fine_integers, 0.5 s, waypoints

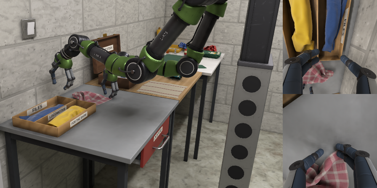R 624 -206 822, 12 -9 -99, -95 28 -14, 31, tips 0 -24 145, 12 23 146, -12 24 147. L 729 88 943, 18 -1 -98, 98 -2 18, 54, tips 0 36 146, 12 -35 147, -12 -35 147. Base. Camera -108 1220 1381, 33 -89 -33, -93 -37 5
62350,-20555,82191,-18385,24785,-2197,3099,0,-2449,14548,1152,2303,14629,-1151,2417,14717,72918,8835,94261,21450,21091,1850,5379,0,3614,14554,1151,-3484,14691,-1152,-3466,14653,0,0,0

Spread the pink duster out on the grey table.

62249,-20759,82373,-18360,24943,-2172,3212,0,-2388,14545,1151,2312,14636,-1152,2591,14716,72164,7136,93955,21122,21692,1703,4568,0,3414,14554,1151,-3284,14691,-1152,-3366,14653,1,0,-3
